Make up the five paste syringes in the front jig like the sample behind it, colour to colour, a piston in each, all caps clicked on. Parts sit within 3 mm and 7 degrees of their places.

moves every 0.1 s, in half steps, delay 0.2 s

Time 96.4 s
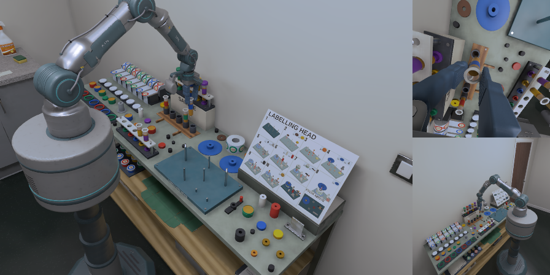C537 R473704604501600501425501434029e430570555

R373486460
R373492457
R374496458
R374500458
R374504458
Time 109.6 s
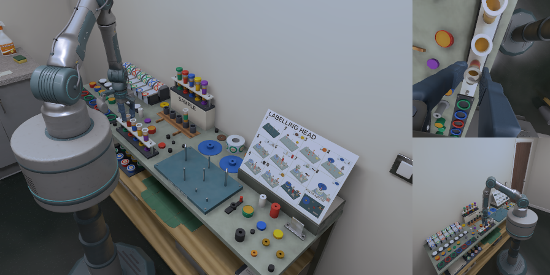C537 R397728594501600501425502434029e393572575

R500506494
R500498494
R498496493
hold
hold
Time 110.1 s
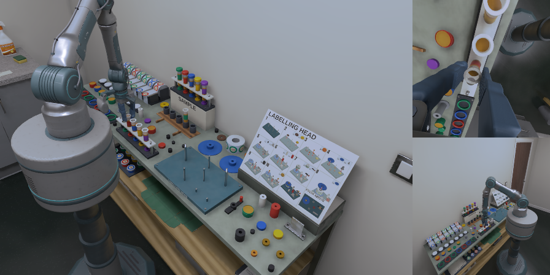C537 R397728594500600501425501434029e393571574

R498496496
R498496496497500500515
hold
hold
hold
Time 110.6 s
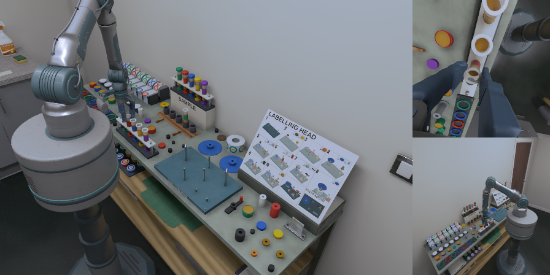C537 R397728594501600500425501434044e393571574

R501494499
R500468497
R498438496
R504416498
R518410500
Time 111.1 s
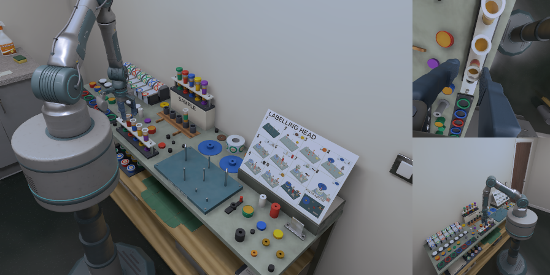C537 R397722594500600500425501434044e392566571

R558428516
R598454531
R626480542
R634496545
R636504543
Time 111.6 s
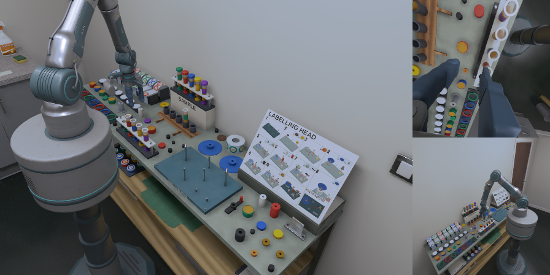C537 R419707601500600500425500434044e401557561

R636508543501500499500
R636514543
R634520544
R630532543
R620542540
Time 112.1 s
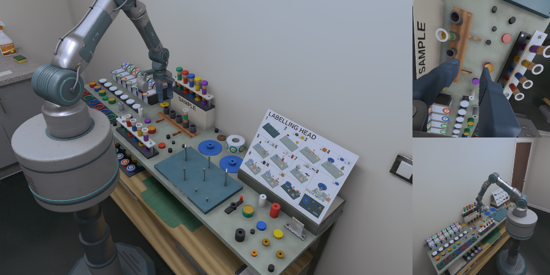C537 R451710612499600500425499434044e421571562

R584554526
R546554514
R517536505
hold
hold
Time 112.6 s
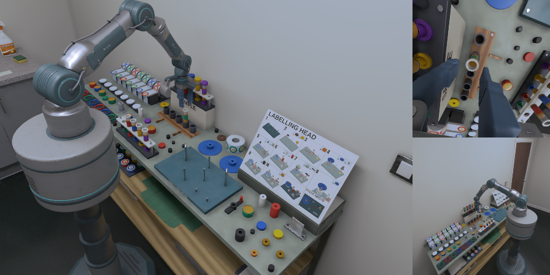C537 R471722619499600500425500434044e432589566

hold
hold
hold
R499500499
hold
hold
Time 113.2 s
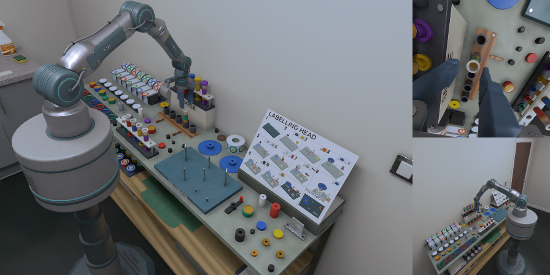C537 R471722619500600500425500434044e431589566

R499498499
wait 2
R500514497
R500532497
R500546497
R500544500
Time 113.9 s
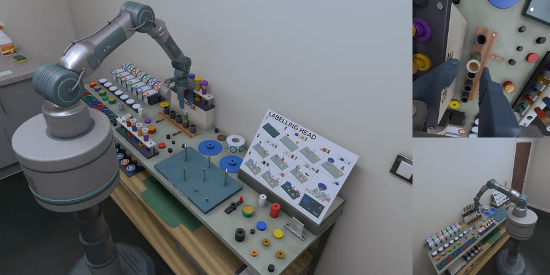C537 R471726619500600500425500434044e432592567

R501532499
R504514501
R503502500
R499500499
hold
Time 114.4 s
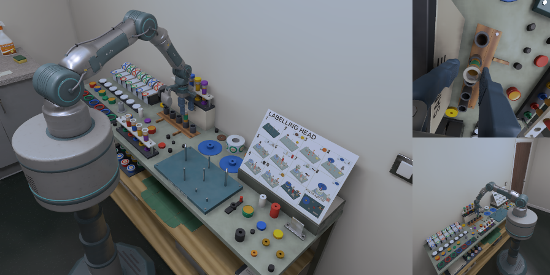C537 R472733620500600500425500434044e433598568

hold
R500496497500500500460
R500496497500500500460
R500498497500500500460
R500498497500500500468
hold
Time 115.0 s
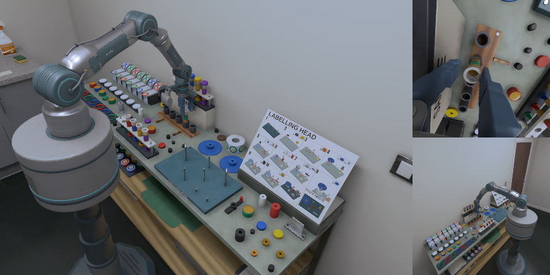C537 R472733620500600500425500434029e433598568

hold
R500494497
R497474497
R497450497
R499434499
R500430497
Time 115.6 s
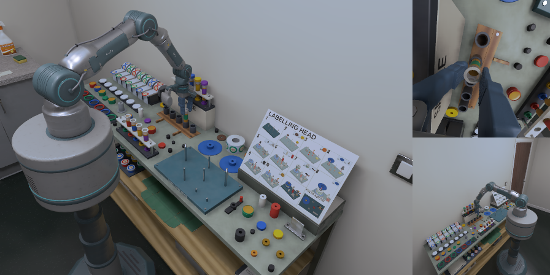C537 R472730620500600500425500434029e433594568

R498416496
R491404495
R460412491
R423434485500500500500
R391456478
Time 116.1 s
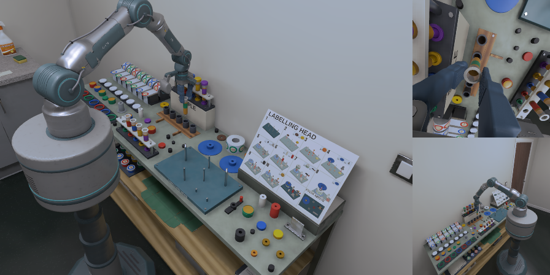C537 R470709619500600501425501434029e427577563

R372472475
R367484473
R367490473
R367494473
R364498473
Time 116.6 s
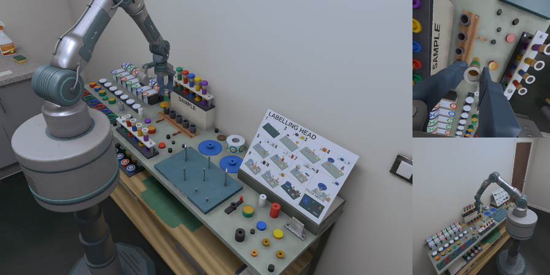C537 R439701614501600501425502434029e409561561

R364502473
R367508473
R372518472
R382530476
R417542482
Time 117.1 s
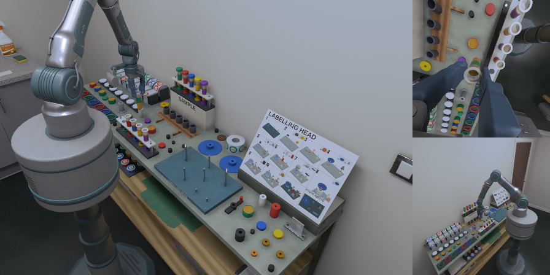C537 R400703606501600501425501434029e390555562

R454548491
R484532497
R497510497
hold
hold
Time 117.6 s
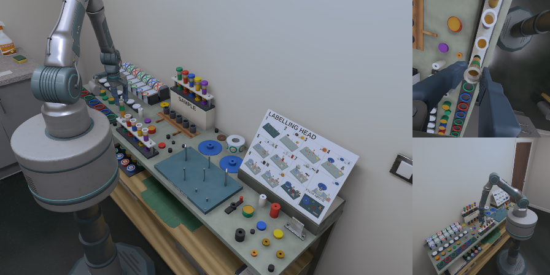C537 R388712605500600500425500434029e384560567

hold
hold
R500510497
R500522497
R499532499
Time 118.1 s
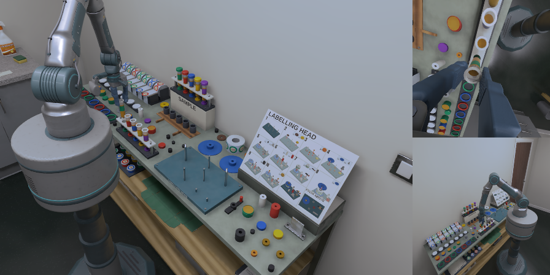C537 R388712604500600501425500434029e384561568

R499538499
R500542497
R501542496
R500534497
R500526497
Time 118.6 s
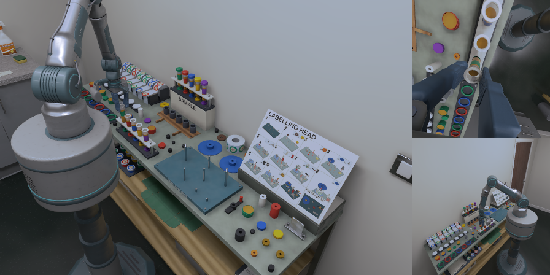C537 R388723605500600500425500434029e384569574

R500522497
R500524494
R498524496
R498522496
hold
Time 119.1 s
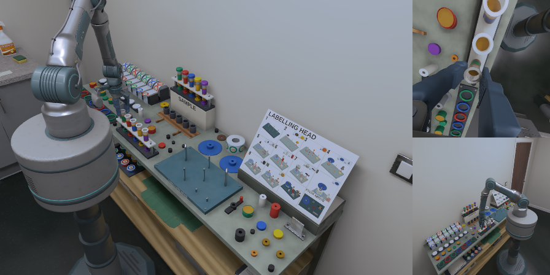C537 R388729605501600502425502434029e384574577

R500516494
R500508494
R500500494
R498498493
hold
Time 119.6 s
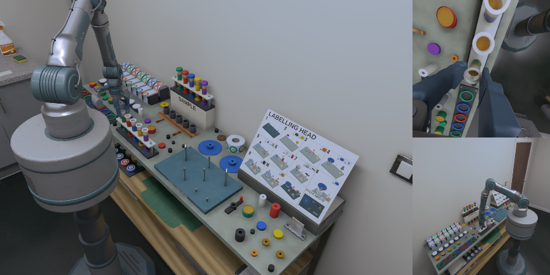C537 R388729605501600501425501434029e384574577

hold
hold
R500498494499500501513
hold
hold
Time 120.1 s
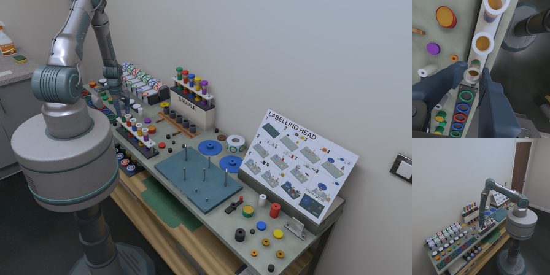C537 R388729605501600501425501434029e384574577

hold
hold
R500478497
R498450496
R496424496
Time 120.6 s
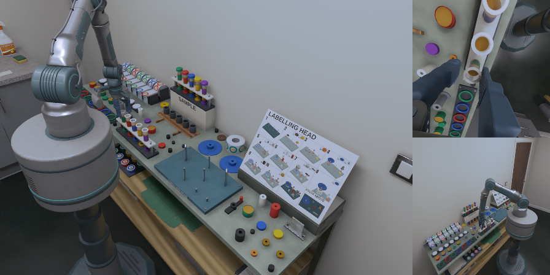C537 R388728605500600501425500434042e385573576

R494412498
R484436510500504500500
R468482527499506499500
R449538546498510499500
R440578559500514500500
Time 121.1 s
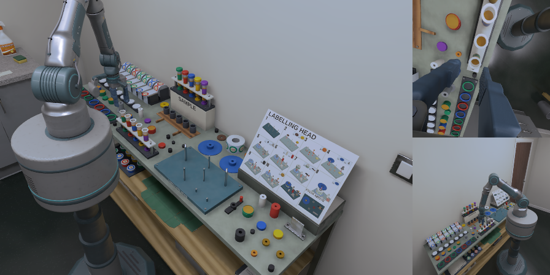C537 R385712606500600501424501435042e381561569

R439604556502516501500
R445616549502516501500
R460606533502512501500
R476588518502508501500
R491556506
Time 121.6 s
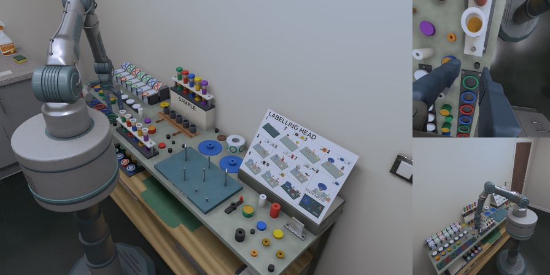C537 R370738621500600499416500446042e371587584

hold
hold
R500496496
hold
hold
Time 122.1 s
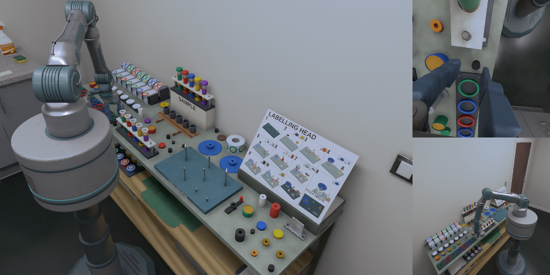C537 R369745622500600500415500448042e370593586

hold
hold
R502514497501502498491
R501532498
R501546498500500500500
R501546498
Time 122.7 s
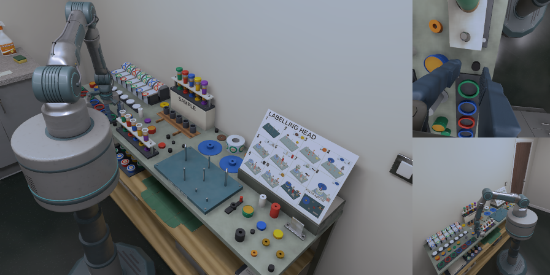C537 R369749622501600500414501448033e370597587

R504532498
R504514500
R504502500
hold
hold
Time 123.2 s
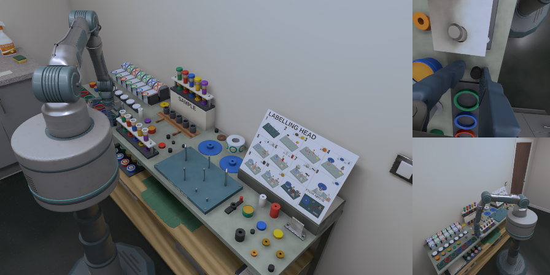C537 R370757623500600500414500448033e371604589

hold
R499498497500500500485
hold
hold
hold
R500484496
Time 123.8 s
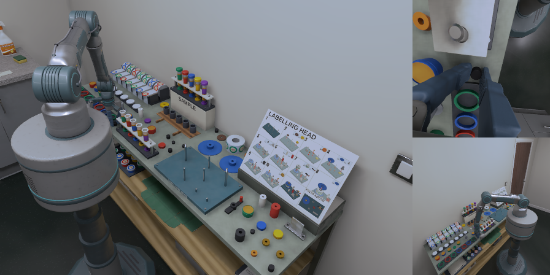C537 R370757623500600500414500448020e371604589

R500458496
R502428497
R503404495502498501500
R514392485500494500500
R531388470500490500500
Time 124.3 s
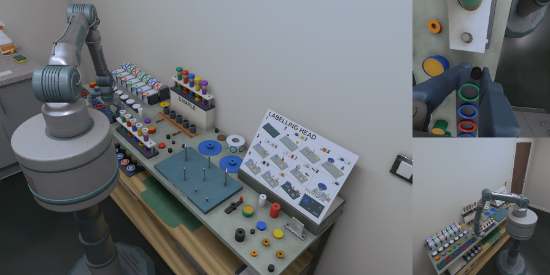C537 R370744623500600501415500448020e371592586

R547392456500486500500
R558398445498484499500
R561412443498484499500
R558430446497488500500
R545458457497492500500
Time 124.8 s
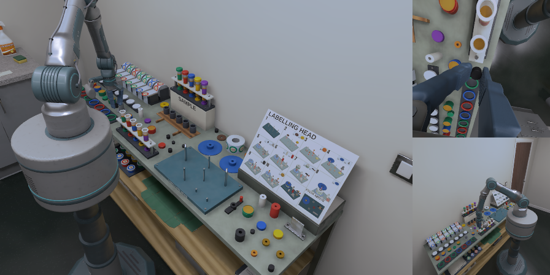C537 R384715610500600502423501437020e380566572

R530492470498494499500
R514510483
hold
hold
hold
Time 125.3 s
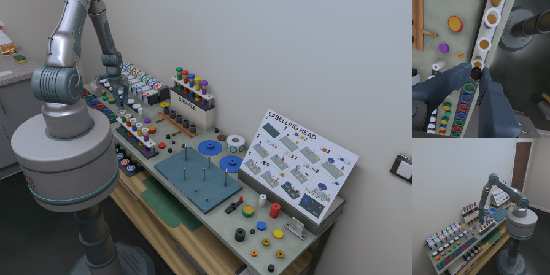C537 R389714605500600501425501434020e384562569

hold
hold
R501518499
R500538497
R500540497
R500528497
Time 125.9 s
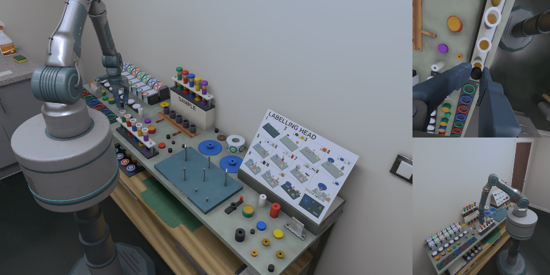C537 R389718605500600500425501434020e385565571

R500516497
R500508497
hold
hold
R500498497
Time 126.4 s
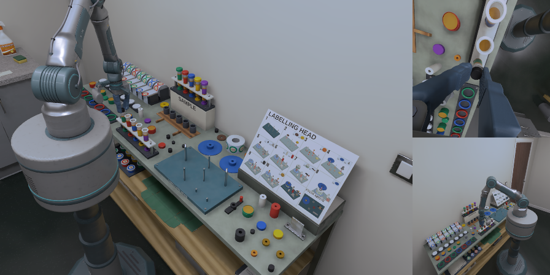C537 R389723605500600501425501434020e385569574

hold
R500498497500500500513
hold
hold
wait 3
R501492496
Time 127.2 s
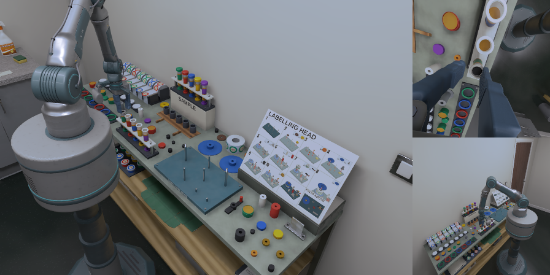C537 R389723605500600500425501434033e385569574

R505472494500496500500
R515454492500490500500
R549462485501474501500
R586486477500458500500
R614512476500442500500
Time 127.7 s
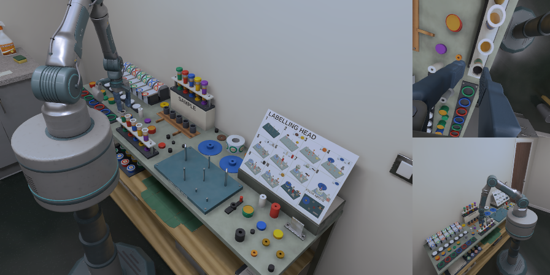C537 R394716604500600501432501427033e388563570

R623528475500430500500
R622538473499422498500
R615540474499420498500
R613546474501420498500
R614552475502422498500
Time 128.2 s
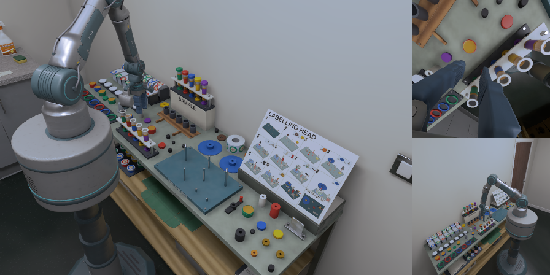C537 R425724598499600500488500401033e411571568

R613564474500426498500
R604572478500436498500
R571572483501454498500
R537560490501472498500
R511534497
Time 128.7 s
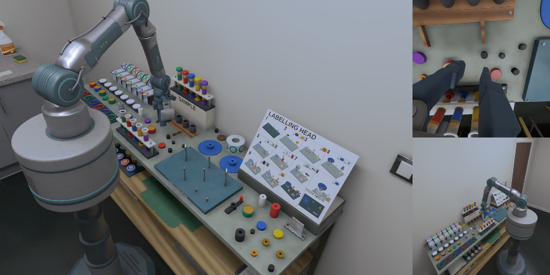C537 R451739593499600500544501410033e432588565

R501510498
hold
R498498499501500498500
hold
hold
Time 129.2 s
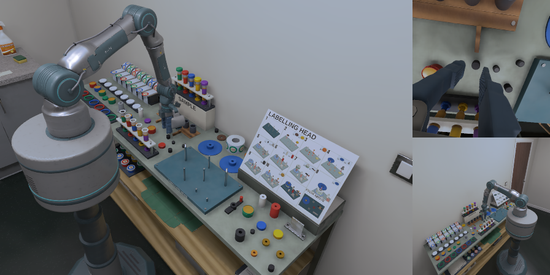C537 R454745592500600501552501414033e434592566

hold
R499498497
R499508497
R501524498
R501538498
R501546498
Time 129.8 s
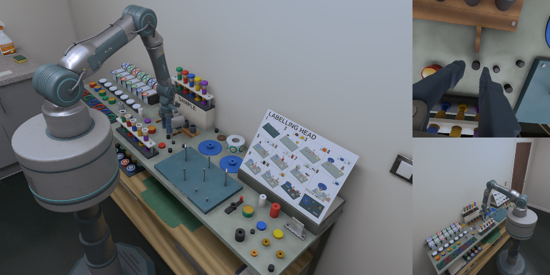C537 R454748592500600501552501414033e434595567

R498540499
R496524502
R495508504
hold
hold
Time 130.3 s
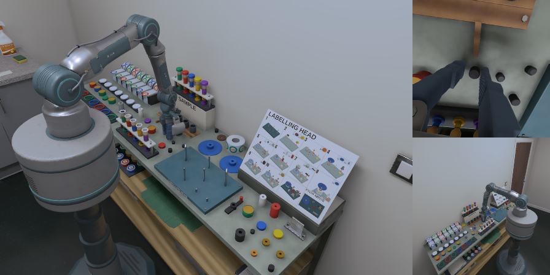C537 R454757593500600501552500414033e435603569

hold
hold
hold
R498498499
hold
hold
hold
R499496497500500500485
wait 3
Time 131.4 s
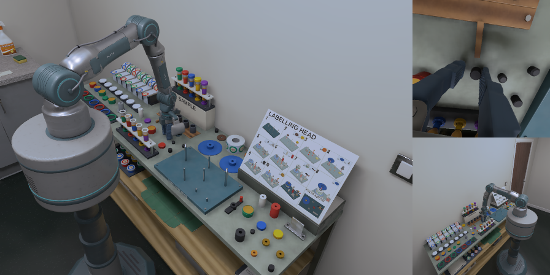C537 R453757593500600501552501414020e435603569

R496482500500504500500
R491454499500510500500
R470426499500526500500
R441406499500546500500
R420400501500562500500
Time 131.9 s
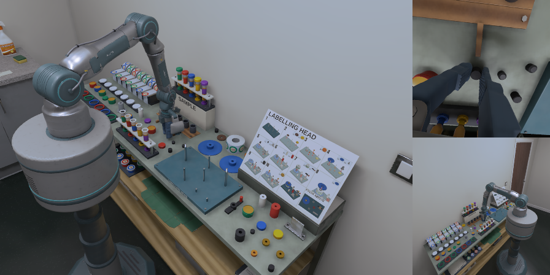C537 R452751593500600501547501412020e432594568

R410404501500572500500
R405414500500578502500
R405420501500580502500
R402422501498578502500
R396424501498578502500
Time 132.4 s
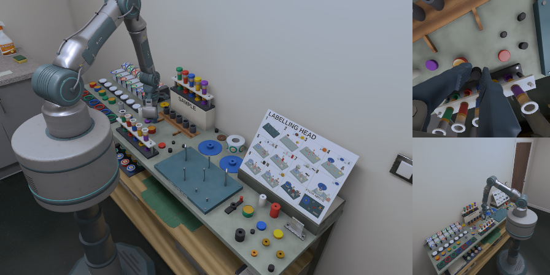C537 R430727594501600502487502401020e413570566

R394432500499572503500
R398444500499558503500
R418472499500542503500
R449510499501526502500
R476526499500514503500
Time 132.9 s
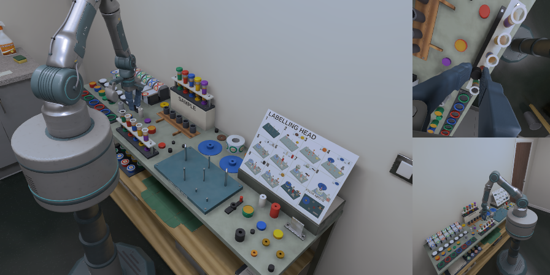C537 R403710595501600501431501427020e393556563

R491516498
hold
hold
hold
hold
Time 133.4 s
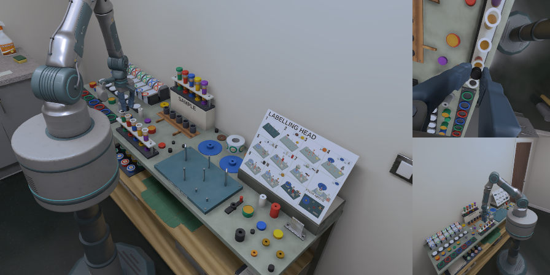C537 R399713595500600501425500434020e392559565

R498518499
R497538497
R497540497
R499528499501500499500
R500516497
